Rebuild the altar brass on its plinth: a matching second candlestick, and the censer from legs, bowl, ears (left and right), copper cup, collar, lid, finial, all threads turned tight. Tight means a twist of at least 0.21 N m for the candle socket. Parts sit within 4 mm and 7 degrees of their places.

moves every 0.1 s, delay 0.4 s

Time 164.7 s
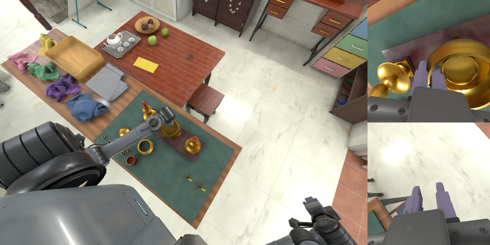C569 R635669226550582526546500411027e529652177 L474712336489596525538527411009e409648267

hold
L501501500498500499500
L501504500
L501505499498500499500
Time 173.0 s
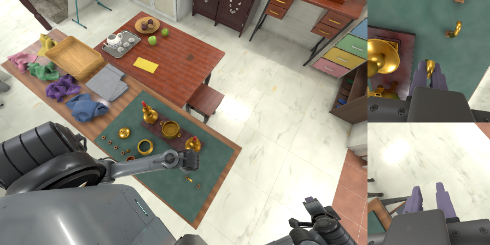C569 R635669226550582526546500411027e529652177 L505701269498600501441500419011e418650253

L496498545e525504501
L504508542
L509513535
L508513527
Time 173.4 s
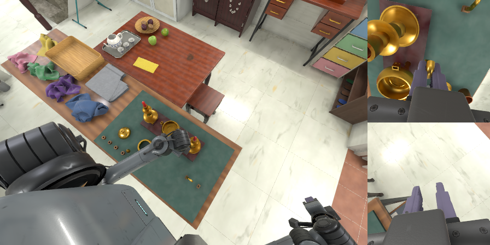C569 R635669226550582526546500411027e529652177 L496692288499600501442500419011e418649244

L505511515500500499500
L503508506
L501505501
hold
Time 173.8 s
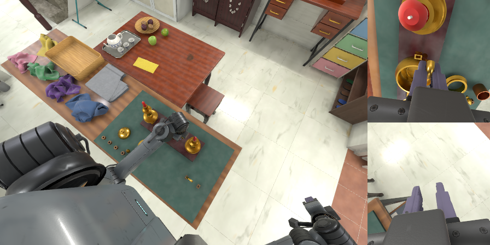C569 R635669226551582526546500411027e529652176 L496694306500600499442499419011e429651247

hold
hold
L500503500
L500506501501500501500
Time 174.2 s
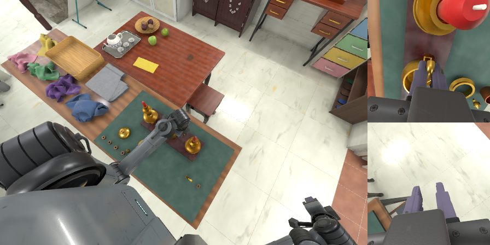C569 R635669226551582526546500411027e529652176 L497698310500600499442500419011e431652249

L500506501
L500505500
hold
hold
hold
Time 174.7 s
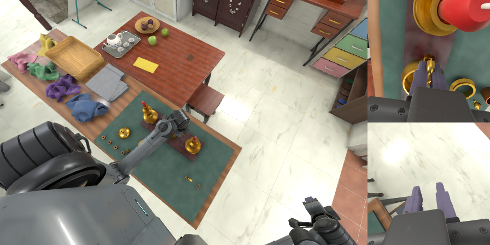C569 R635669226551582526546500411027e529652176 L497699310500600500442500419011e430652250

L500503500
L500506500
L500507500
L500506500500500500512
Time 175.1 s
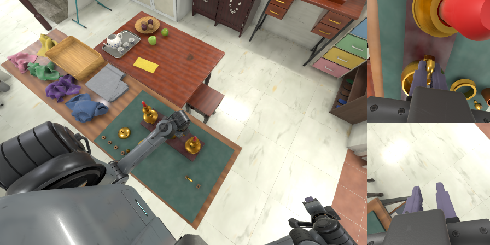C569 R635669226550582526546500411027e529652176 L497701310499600500442500419011e430652251

hold
hold
hold
hold
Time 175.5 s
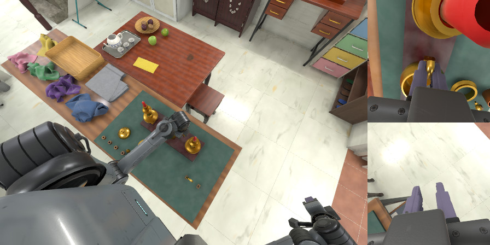C569 R635669226550582526546500411027e529652176 L497703310500600500442500419011e429652251

hold
hold
hold
L500493500500500500506
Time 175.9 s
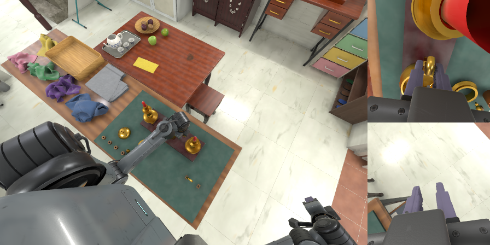C569 R635669226551582526546500411027e529652176 L497704310500600500442500419023e429652251

L500485499
L501475497
L502469493
L504474481
L506484469
L507492457500499501500
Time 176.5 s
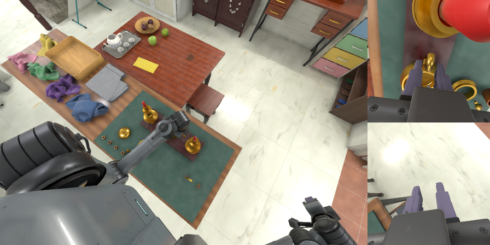C569 R635669226551582526546500411027e529652176 L497700310500600500442500419027e430652250

L509496450
L510499447
L511502447500500501500
L510508447
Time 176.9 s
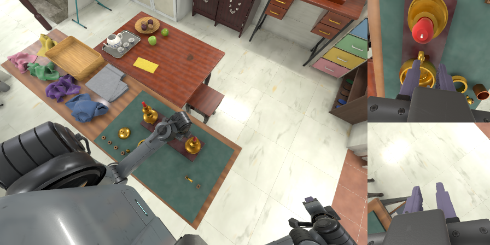C569 R635669226550582526546500411027e529652176 L499690302500600501442500419029e428652248

L510514449500499501500
L509523452
L509531458500500500500
L507540465500500500500
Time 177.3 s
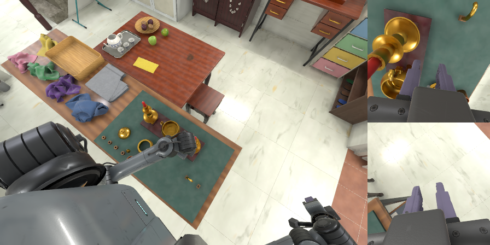C569 R635669226550582526546500411027e529652176 L503689279498600501443500418029e420651249

L506545473
L504541480500499500500
L503533486
L502522492
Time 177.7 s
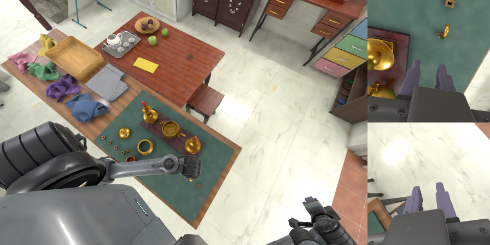C569 R635669226551582526546500411027e529652176 L507698258497600502443500418029e419651257

L501512496
L501506498
hold
hold
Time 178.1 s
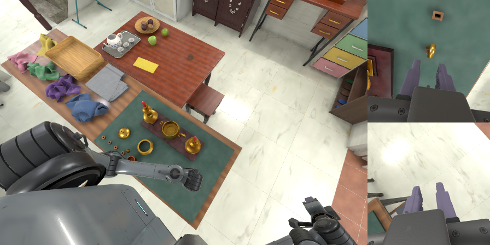C569 R635669226551582526546500411027e529652176 L509715249496600503444501417029e422651263

hold
L500505501500501501500
L499512502501501501500
L499520502
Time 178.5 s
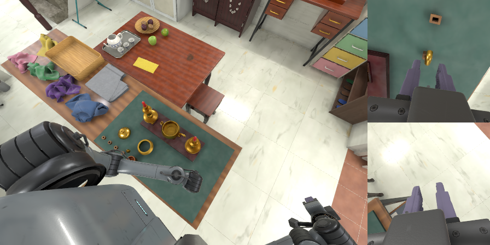C569 R635669226551582526546500411027e529652176 L509719248497600503444500417029e423652264

L499524502
L499518501
L500510500500500499471
L500506500
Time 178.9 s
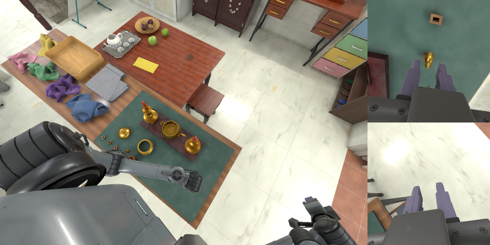C569 R635669226551582526546500411027e529652176 L509723248496600504443501418029e424652264

hold
hold
hold
hold
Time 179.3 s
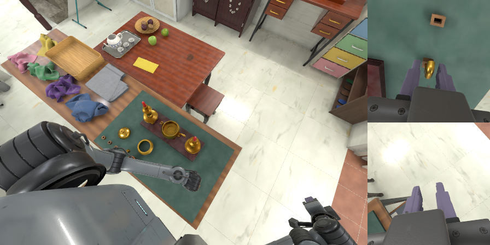C569 R635669226551582526546500411027e529652176 L508730248496600504443501418029e425652266

hold
hold
hold
L500497500
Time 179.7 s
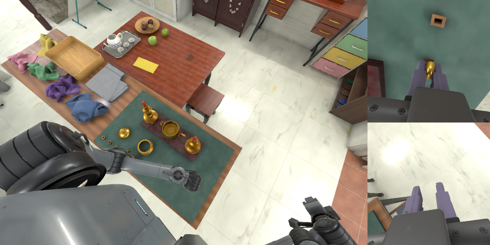C569 R635669226550582526546500411027e529652176 L509729249497600504443501418012e426652267

L499490500
L499484502
L498482504500499501500
L493480513500495501500
L489480520500489500500
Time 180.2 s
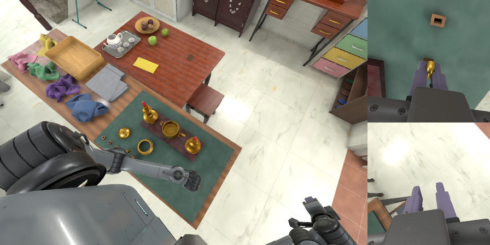C569 R635669226550582526546500411027e529652176 L509729248497600504443501418011e425652267

L485481526500479500500
L484481528500470500500
L485482528500466499500
L485483528500465499500
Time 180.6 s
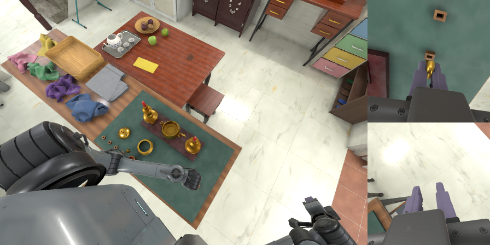C569 R635669226551582526546500411027e529652176 L507721251496600503446501416011e422651264

L485483528501465500500
L485483528501465500500
L485484529500465500500
L485485528500465500500
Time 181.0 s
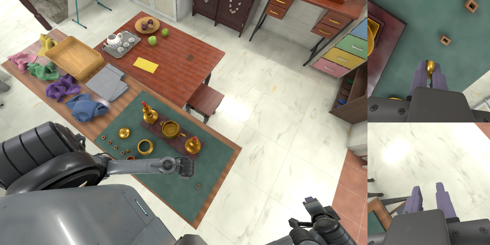C569 R635669226550582526546500411027e529652177 L500713263496600501484500401011e413649259

L485485528501465500500
L485486530501465500500
L484489531500465500500
L484490530501465500500
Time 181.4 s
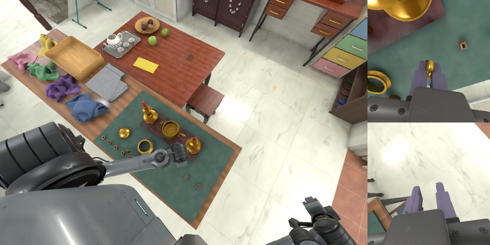C569 R635669226550582526546500411027e529652176 L494705276497600499538500407011e408648253

L484491531501465500500
L483492532501465500500
L484494531501465500500
L484495532501465500500
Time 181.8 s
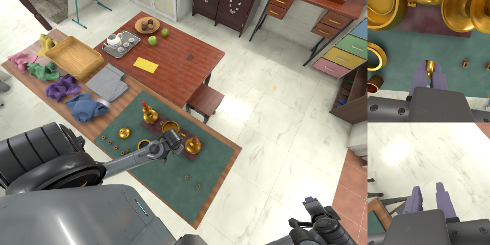C569 R635669226550582526546500411027e529652176 L487699289498600497580500441011e408647249

L483497533501465500500
L483499532501465500500
L483499532501465500500
L483500532501465501500
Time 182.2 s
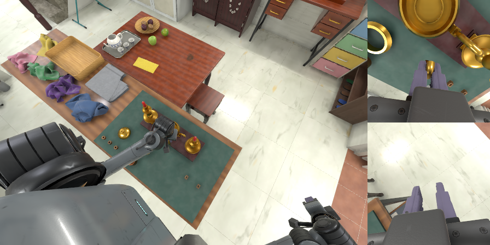C569 R635669226550582526546500411027e529652176 L479696302500600498600500491011e409648249

L482500533501466501500
L482500533500470501500
L484502530500479500500
L486504526501488500500
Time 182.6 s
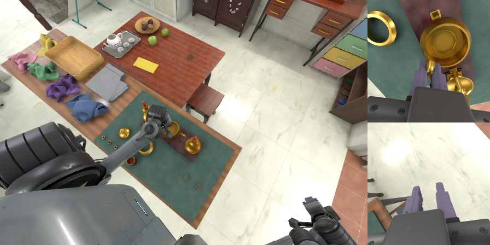C569 R635669226551582526546500411027e529652176 L472695317501600499590500544011e414649252

L491505516501495500500
L496505507
L499504502500500501500
hold
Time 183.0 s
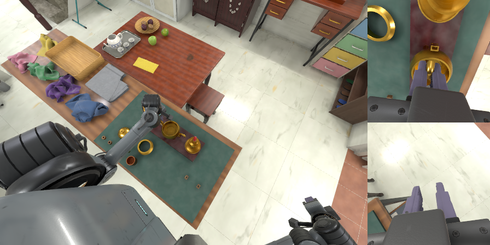C569 R635669226551582526546500411027e529652176 L464696331501600499562500579011e418651259

hold
hold
L501503499500500499500
L501506500
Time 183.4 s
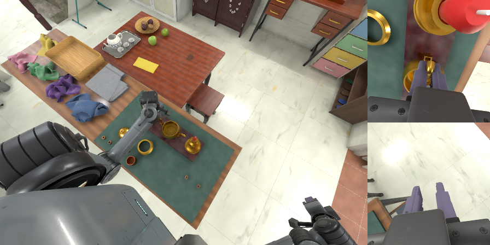C569 R635669226551582526546500411027e529652176 L462698335500600500558500582011e420651260

L501507500
L500506500
hold
hold
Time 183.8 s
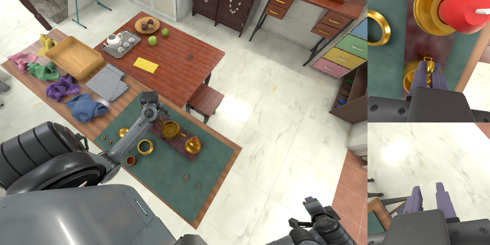C569 R635669226550582526546500411027e529652176 L462698335500600500558500581011e421651259

hold
L501503500
L501506500
L501507500
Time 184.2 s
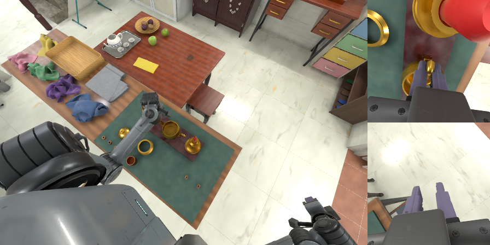C569 R635669226550582526546500411027e529652176 L462701335500600500558500581011e423652258

L500505500500500500512
L501503500
hold
hold
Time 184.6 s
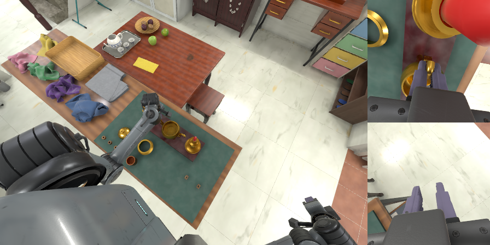C569 R635669226550582526546500411027e529652176 L462702336500600500558500582011e423652258

hold
hold
L500493499500500499540
L500487499500501499540
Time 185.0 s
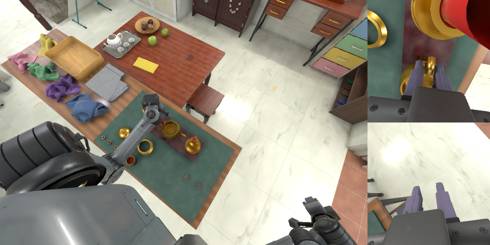C569 R635669226551582526546500411027e529652176 L462704336500600500558500581023e424652258

L501487497500502500535
L503490494499504501500
L505493492500509500500
L506495490500514500500
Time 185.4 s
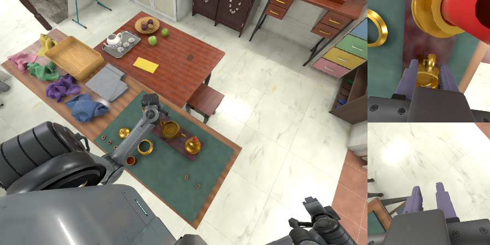C569 R635669226551582526546500411027e529652176 L462702335501600500558499581044e424652257

L507497488500516500500
L507499487500517500500
L508499487500518500500
L508500487500518500500
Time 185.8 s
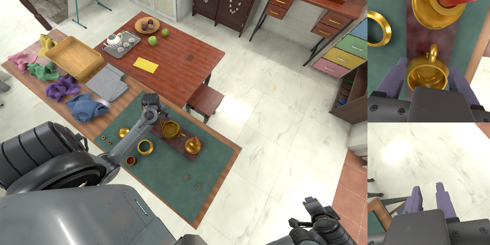C569 R635669226550582526546500411027e529652176 L464698333501600500566499575072e420651258

L507500490500515500500
L505500492499511500500
L503500494499506500500
L503500495500503500500
